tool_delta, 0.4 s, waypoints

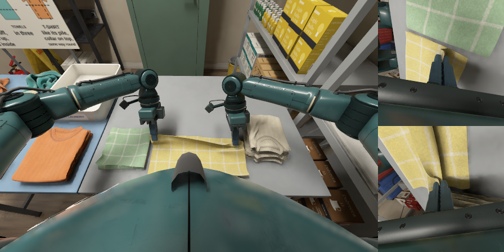R 169 480 297, 14 88 -44, 8 44 90, 2. L -127 481 317, 4 88 -48, 6 47 88, 2. Base. Head 0 53. Camera 1346, 0 79 61, 100 0 0

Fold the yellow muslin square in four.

R494441489496506499498 L499445489502499500498 B500499500
